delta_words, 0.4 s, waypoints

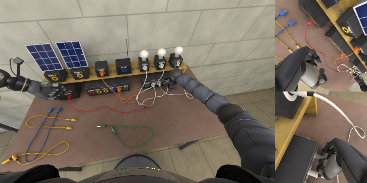R 215 627 538, -51 79 34, 86 50 13, 0, tips 17 36 106, 18 57 109, 7 45 62, -10 43 56, -22 42 51. L -368 425 342, 95 26 16, 28 -94 -19, 7, tips 18 -32 106, 18 -63 108, 6 -44 74, -10 -40 66, -22 -39 59. Base. Head 0 53. Camera 657, 0 80 61, 100 0 0

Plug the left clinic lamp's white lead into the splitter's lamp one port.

R left 6 up 3 away 12 tipaway 0 close 1t504522486i505479485m500500500r500500500l500500500 L left 1 down 1 away 1 tipaway 0 open 1t500500500i500500500m500501500r500500500l500500500 B500500500
